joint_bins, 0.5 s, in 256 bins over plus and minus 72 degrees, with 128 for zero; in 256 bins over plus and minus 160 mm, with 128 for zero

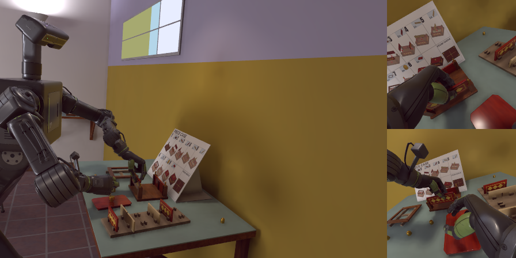R joints 48 44 -112 128 -44 -52 156, 305 22 79, 9 84 -53, 99 -1 15, 30, tips 15 25 124, 24 70 126, 6 70 126, -10 40 66, -22 39 60. L joints 61 46 -92 125 18 -73 102, 434 108 77, 9 -23 -97, -99 -14 -6, 2, tips 14 -39 124, 21 -57 126, 4 -55 125, -10 -41 66, -22 -39 60. Torso joints 454. Base. Camera 389 -1193 535, 21 97 -15, 98 -20 10

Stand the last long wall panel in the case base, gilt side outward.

128 128 128 128 128 128 128 80 128 128 128 128 128 128 128 128 128 128 128 128 128 128 128 123 126 127 123 122 132 129 2 128 128 128 128 128 128 128 128 128 128 128 128 128 128 128 128 128 128 128
